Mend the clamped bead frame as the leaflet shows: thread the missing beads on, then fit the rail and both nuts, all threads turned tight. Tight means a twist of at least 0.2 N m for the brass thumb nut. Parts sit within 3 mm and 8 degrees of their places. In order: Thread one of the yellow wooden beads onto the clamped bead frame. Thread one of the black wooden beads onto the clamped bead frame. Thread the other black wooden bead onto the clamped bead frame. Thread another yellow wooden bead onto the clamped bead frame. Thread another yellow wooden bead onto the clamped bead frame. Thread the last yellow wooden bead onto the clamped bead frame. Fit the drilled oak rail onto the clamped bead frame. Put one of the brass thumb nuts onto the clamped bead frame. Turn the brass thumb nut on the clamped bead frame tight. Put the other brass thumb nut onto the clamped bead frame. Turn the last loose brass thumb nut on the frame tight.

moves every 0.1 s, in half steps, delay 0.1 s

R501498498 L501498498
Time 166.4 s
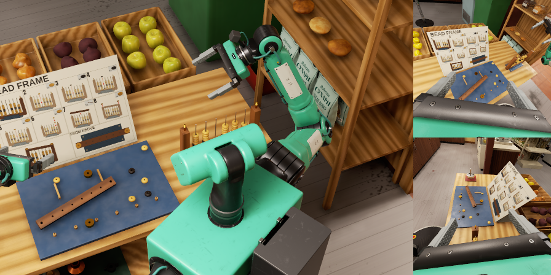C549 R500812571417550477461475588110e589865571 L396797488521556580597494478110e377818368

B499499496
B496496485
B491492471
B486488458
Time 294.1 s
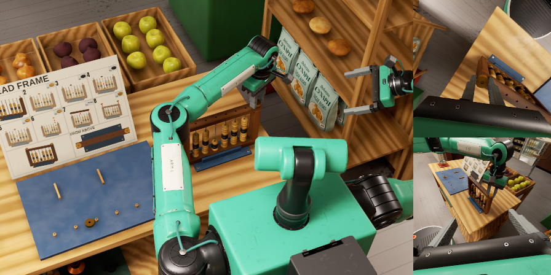C549 R603812560416550522510475596110e679865516 L543853589500600500422500438026e480806521

L499496496500604500500
L499496496500606500500
L499498496500598500500
L499498498500560500500
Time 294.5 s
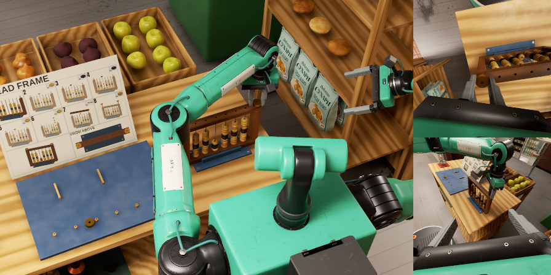C549 R603812560416550522510475596110e679865516 L543852589500600500401500511026e480806521

L499498498500522500500
hold
hold
L499498496500524500500
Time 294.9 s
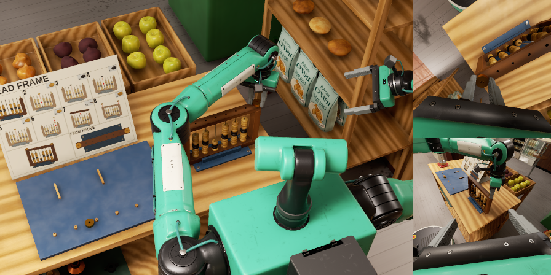C549 R603812560416550522510475596110e679865516 L544852589500600500404500528026e480806521

L499498496500544500500
L499498498502532501500
L499498498502512501500
hold
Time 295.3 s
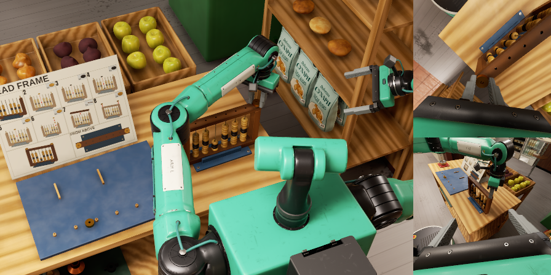C549 R603812560416550522510475596110e679865516 L543852589500600500412500548026e480806521

hold
L499498498500500500510
hold
hold
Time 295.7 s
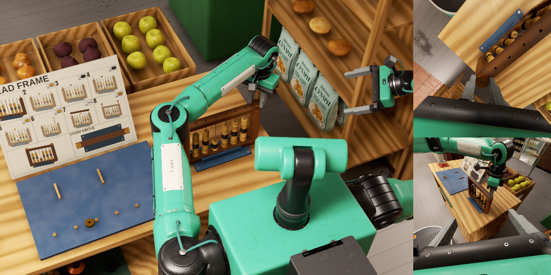C549 R603812560416550522510475596110e679865516 L543852589500600500412500548036e480806521

hold
L499490496
L499474496
L481466486501490498500
L454468465501474498500
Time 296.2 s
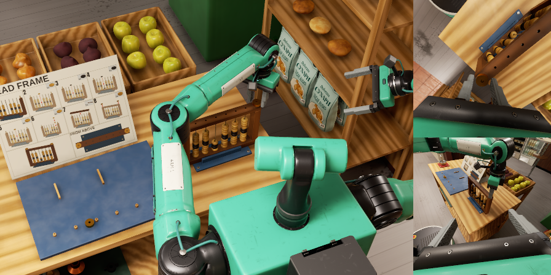C549 R603812560416550522510475596110e679865516 L543849588500600500412500547036e478804520

L428478449500462500503e413502484
L416488441500456500500
L412496438498454499500
L412496438498454499500
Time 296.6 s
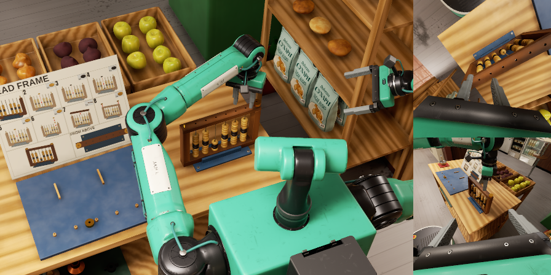C549 R602812560416550522510475596110e679865516 L528845578500600501402500520039e456804515

L412496438498452499500
L412498438498452499500
L413500436498452499500
L413502436498452499500
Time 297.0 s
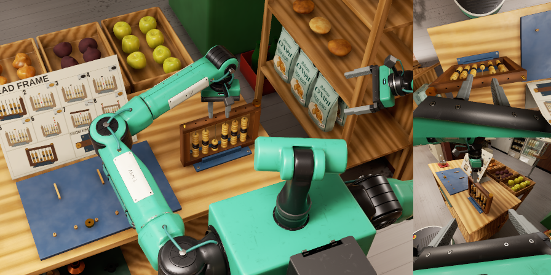C549 R603812560416550522510475596110e679865516 L509845565500600501401500484039e435805504

L412504438498454499503
L412508438498454499500
L414514438498452499500
L414518438498452501500
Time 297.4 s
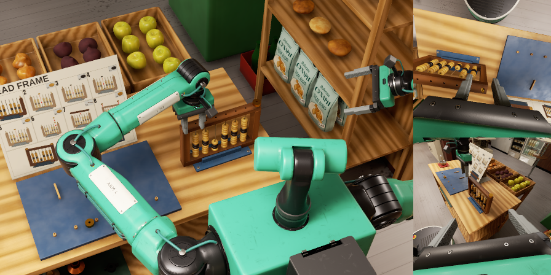C549 R603812560416550522510475596110e679865516 L490847551500600500413501450042e418807489

L414522438499454502500
L416526441500456500500
L418528441498456499500
L420532442498456499500
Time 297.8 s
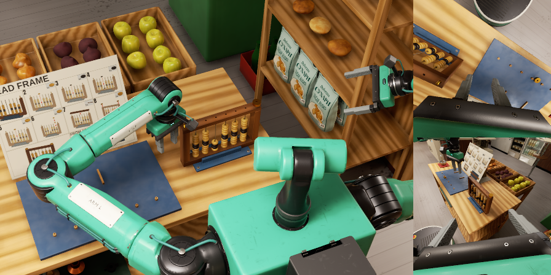C549 R603812560416550522510475596110e679865516 L471852539500600500436500423042e404811471

L420538442500456500500e456516411
L421540442500458500500e459514408
L423542445500458500500e469516411
L423544445499458502500e475518413
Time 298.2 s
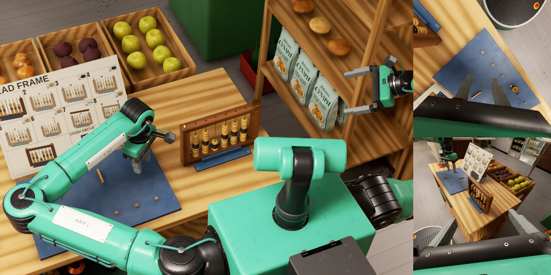C549 R602812560416550522510475596110e679865515 L454861526500600500464500407042e395815451

L423546445500458500500e479518410
L423546445500458500500e485512414
L423544445500458500500
L425544445500458500500
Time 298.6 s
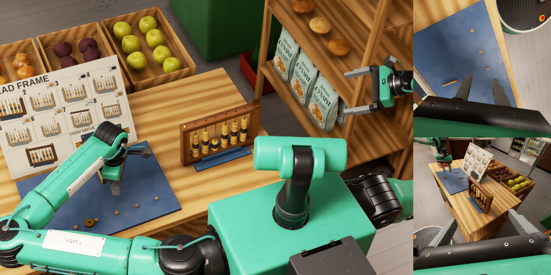C549 R602812560416550522510475596110e679865516 L436872514500600500496500400042e391818430

L427546446500460500500
L432550450500464500500
L449546463500472500500
L472540481499486502500
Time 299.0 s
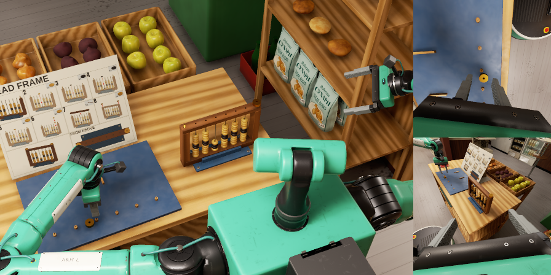C549 R602811560416550522510475596110e679865516 L421882503500600500525500403042e391820415

L492526493499496502500
L501510498
L502500499500500500500
hold
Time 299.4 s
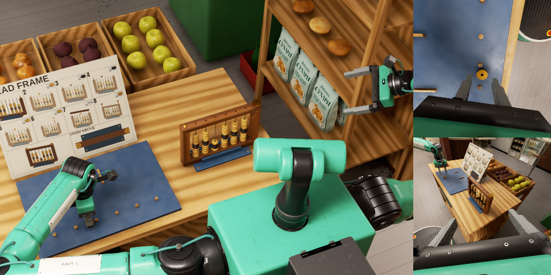C549 R602812560416550522510475596110e679865516 L419887502500600500529500404042e391820414

L501498498
hold
hold
L502498501
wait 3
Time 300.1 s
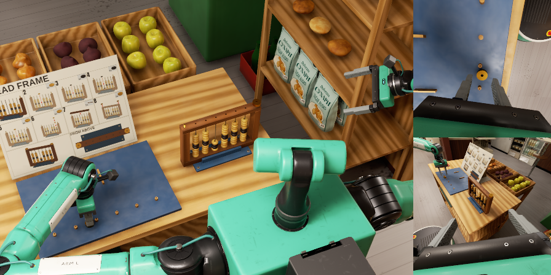C549 R602812560416550522510475596110e679865516 L419887503500600500529500404042e391821415

L501514498500500500497
L499528498
L499532498
L501530498
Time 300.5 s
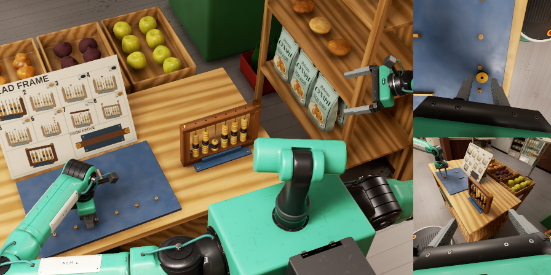C549 R602812560416550522510475596110e679865516 L419892502500600500529500404039e391822415

L501520498
L501510498
hold
hold
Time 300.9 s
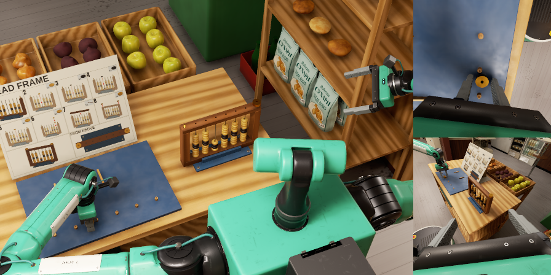C549 R602812560416550522510475596110e679865516 L419895502500600500529500404039e392823415

L501498498500500500461
hold
hold
hold
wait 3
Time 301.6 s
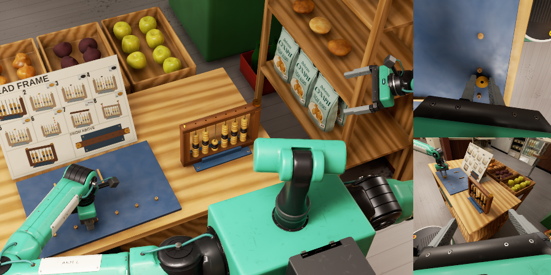C549 R602812560416550522510475596110e679865516 L419895502500600500529500404026e392823415

hold
L502482499
L506464502500496500500e499486504
L520446517500480500500
L540436533500462500500
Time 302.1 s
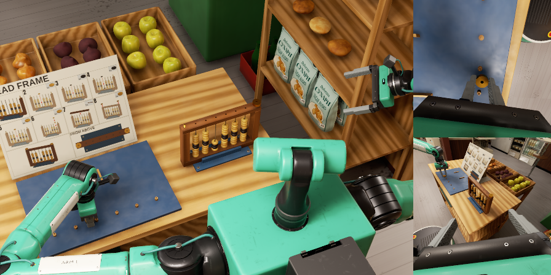C549 R602811560416550522510475596110e679865516 L421888504500600500536500407026e391821417

L559436547500448500500
L567440554500440500500
L571442555500438500500
L571444555500436500500e510484591
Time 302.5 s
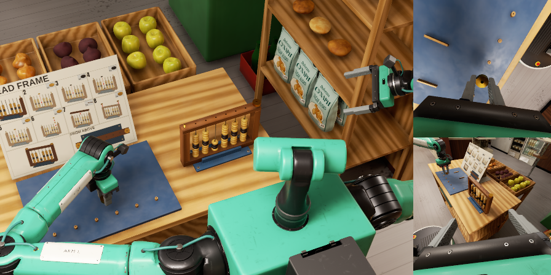C549 R602812560416550522510475596110e679865516 L435875516500600500572500430026e392820433

L569442555500436500500e516482593
L568442557500436500500e519484589
L570444557500434500500
L571446555500434500500
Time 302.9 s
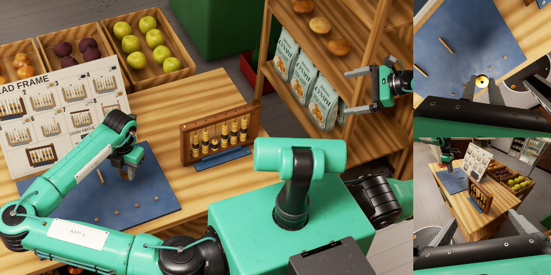C549 R602812560416550522510475596110e679865516 L450863528500600499596500473026e396816453

L570446557502434501500
L572450558502434501500
L574452558500432500500
L574456560500430500500
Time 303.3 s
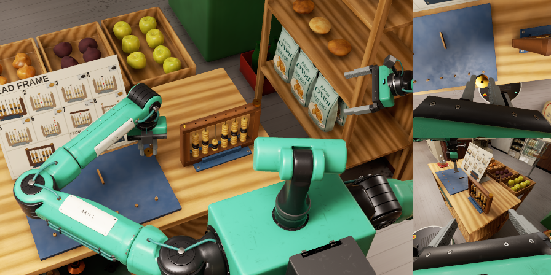C549 R602812560416550522510475596110e679865516 L466852542500600499597500523026e405811473

L575462561502428501500e557470580
L577470561502428501500e562474578
L577480561501428498500e567480575
L570488557501432498500
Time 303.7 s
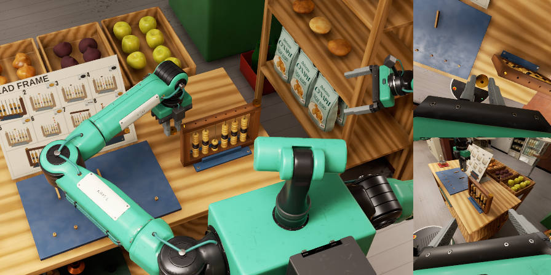C549 R603812560416550522510475596110e679865515 L484845556500600499571500571026e419805491

L547504537502454501500
L524516518502476501500
L507512504
hold
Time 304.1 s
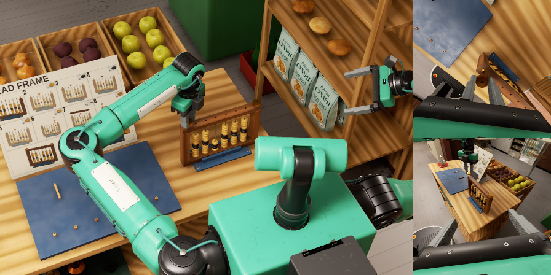C549 R602812560416550522510475596110e679865516 L491847562500600500552500585026e426805497

hold
hold
hold
hold
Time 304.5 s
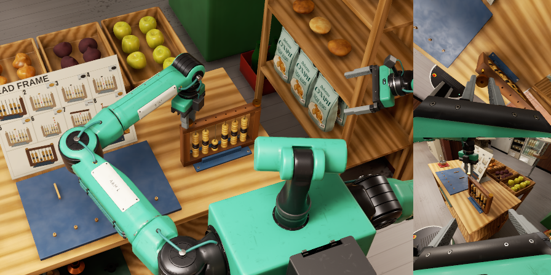C549 R603812560416550522510475596110e679865516 L491847562500600500552500585026e426805497

hold
L497498495
L497498495500498500500
hold
hold
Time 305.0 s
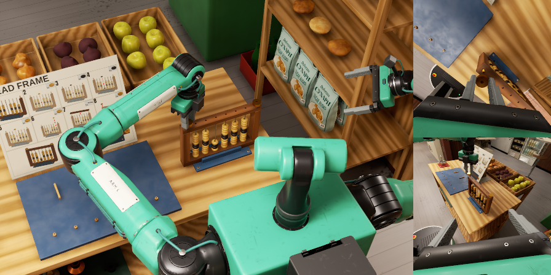C549 R603812560416550522510475596110e679865516 L491847562500600500552500586026e425805497

L491500501
L485502508
L486504506
L491506503
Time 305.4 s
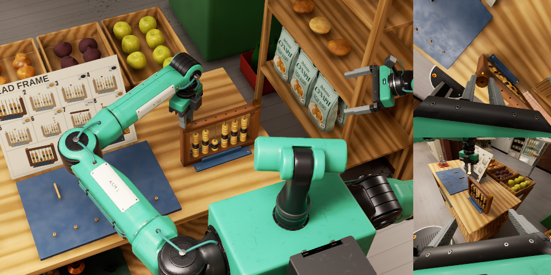C549 R602812560416550522510475596110e679865516 L488848563500600499552500586026e425805496

L494504500
hold
hold
hold
L501498498
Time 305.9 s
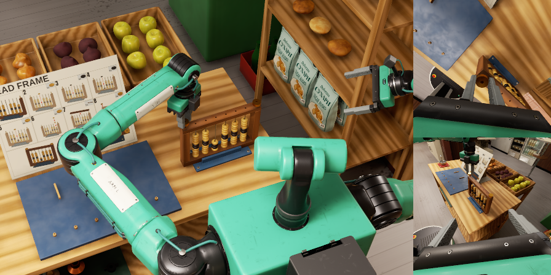C549 R603812560416550522510475596110e679865516 L488849563500600500552500586026e425806496

hold
L501502496
L499504496
L499506498
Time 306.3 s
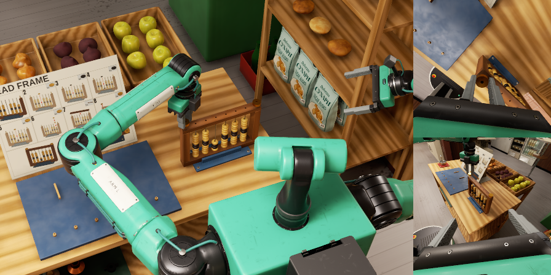C549 R603812560416550522510475596110e679865516 L488849563500600500552500586026e425806496

L499510498
L499510498
L499508496
L499506496
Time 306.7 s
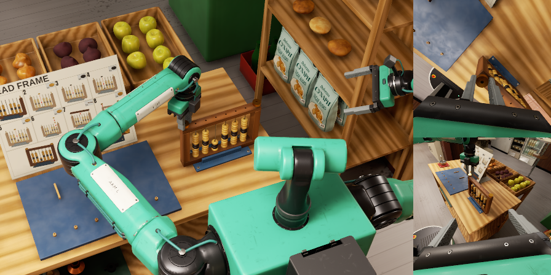C549 R603812560416550522510475596110e679865516 L488851564500600500552500586026e425807496

hold
hold
L499506496500544500500
L499506496500588500500
L499504496500602500500
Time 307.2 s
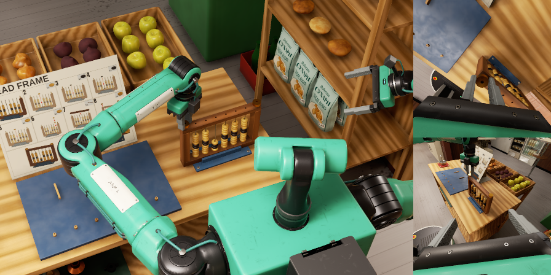C549 R603812560416550522510475596110e679865516 L488851564500600500570500572026e425807496

L499504496500604500500
L499504496498604499500
L499504496498604499500
L499504496500604500500
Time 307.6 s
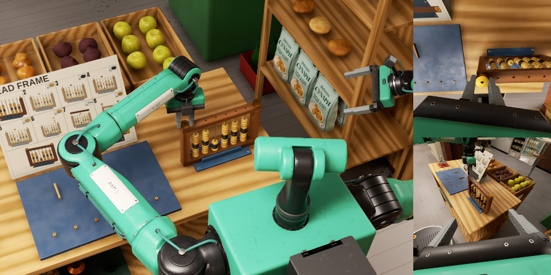C549 R603812560416550522510475596110e679865516 L488851564500600500600500502026e425808496

L499504496500604500500
L499504496500604500500
L499504496500604500500
L499502496500604500500
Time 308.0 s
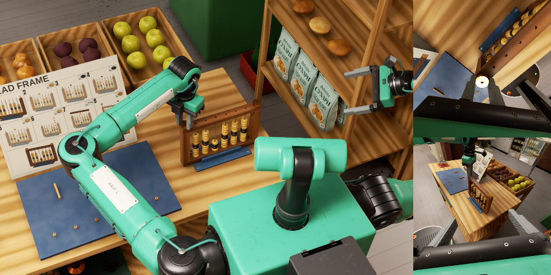C549 R603812560416550522510475596110e679865516 L488851564500600500572500431026e425809496

L499502496500606500500
L501502496500606500500
L501502496500604500500
L501502496500604500500
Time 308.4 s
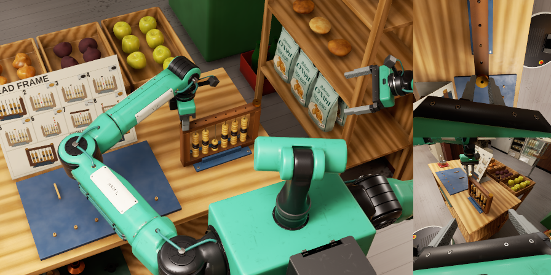C549 R602812560416550522510475596110e679865516 L488851564500600500502500400026e425810496

L501502496500604500500
L501502496500604500500
L501500496500604500500
L501500496500604500500
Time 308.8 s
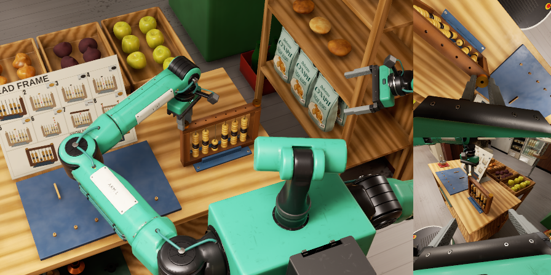C549 R602812560416550522510475596110e679865516 L488851564500600500431500428026e425811496

L501500496500604500500
L501500496500604500500
L501500496500604500500
L501500496500604500500
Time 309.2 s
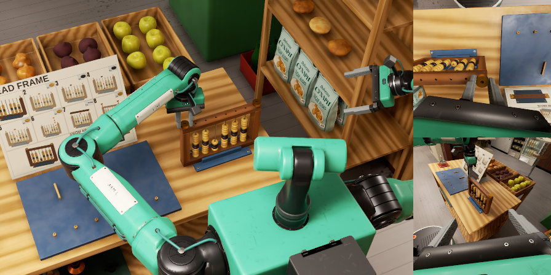C549 R602812560416550522510475596110e679865516 L488851564500600500400500498026e425811497

L501500496500598500510
L499500496500562500500
hold
L499498498
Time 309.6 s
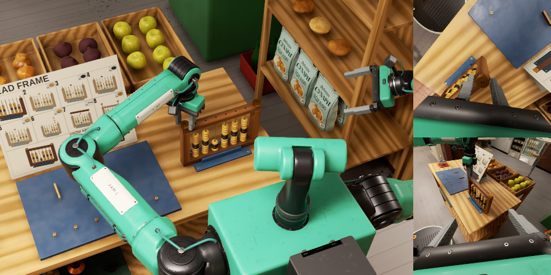C549 R603812560416550522510475596110e679865516 L488852563500600500414500552036e425812497

L499498498500492500500
L499498498500454500500e503494503
L499498498500414500500
L499498498500396500500
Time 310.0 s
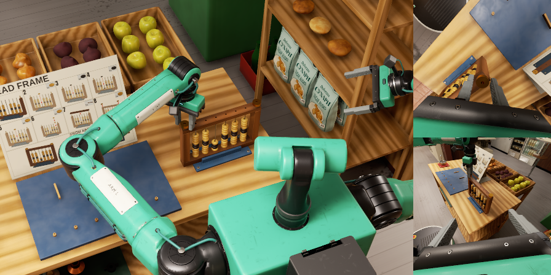C549 R603812560416550522510475596110e679865515 L488852564500600500405500530036e425811497

L499498498500394500500
L499498498500392500500
L499498498500392500500
L499498498500392500500
